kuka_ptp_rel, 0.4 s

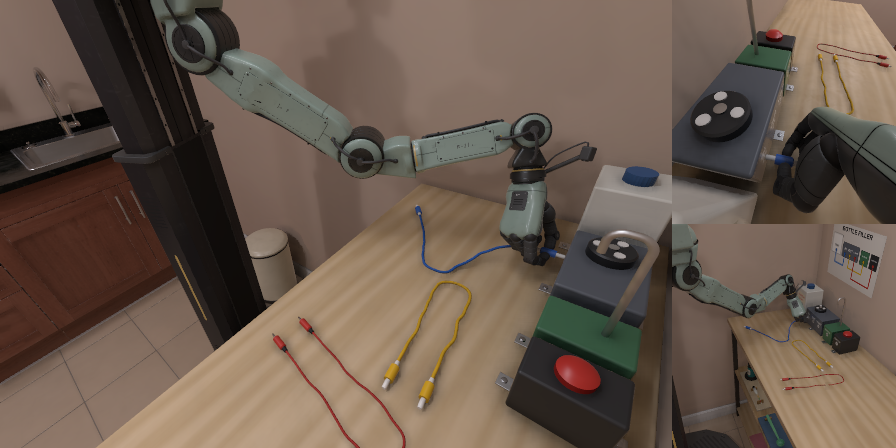R joints -7 47 56 -27 -97 135, 810 -20 39, 51 5 -86, -49 -80 -34, 2, tips 20 41 129, 24 69 130, 8 55 76, -14 52 67. Torso joints 630. Base. Camera 580 -653 520, -30 77 -56, 95 30 -9

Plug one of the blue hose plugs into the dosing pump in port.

PTP_REL {A1 0.45, A2 1.36, A3 -2.67, A4 0.25, A5 1.54, A6 -0.32}
GRIP(0.3)
